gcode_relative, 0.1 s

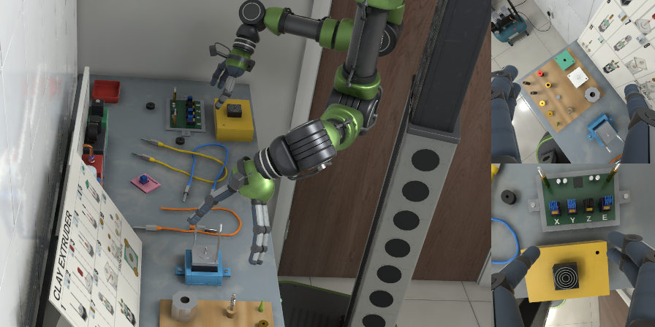R 434 -183 96, 35 6 -93, 28 -96 4, 83, tips 0 -51 145, 12 49 146, -12 50 146. L 248 583 285, 23 51 -83, 91 -42 0, 126, tips 0 75 145, 12 -74 147, -12 -74 147. Base. Camera 91 1661 1281, 10 -79 -60, -97 -21 12

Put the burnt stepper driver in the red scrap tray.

T1 G91 G1 X12.5 Y0.0 Z-0.8 A-0.5 B-0.4 C0.1 S83.9
T2 G91 G1 X0.3 Y0.0 Z-0.1
